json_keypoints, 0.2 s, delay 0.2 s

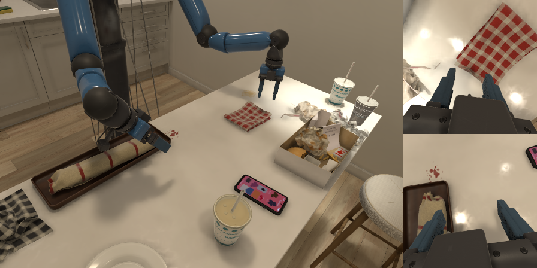R 566 -266 1045, 7 62 -78, 100 -1 8, 94. L 628 285 1025, 12 -9 -99, -90 -43 -7, 50. Base. Camera 1044 -637 1560, -49 61 -63, 73 68 9
{"right": {"points": [557.1, -339.7, 1139.5, 509.1, -265.0, 1040.7, 622.7, -266.5, 1050.1]}, "left": {"points": [614.2, 296.3, 1143.8, 596.8, 270.5, 1022.8, 659.7, 300.1, 1027.5]}, "base": [0.0, 0.0, 0.000]}

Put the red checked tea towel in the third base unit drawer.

{"right": {"points": [557.0, -339.7, 1139.5, 509.1, -265.0, 1040.7, 622.6, -266.5, 1050.2]}, "left": {"points": [615.8, 275.4, 1146.3, 595.6, 263.1, 1023.6, 663.9, 275.4, 1031.0]}, "base": [0.0, -0.1, 0.000]}
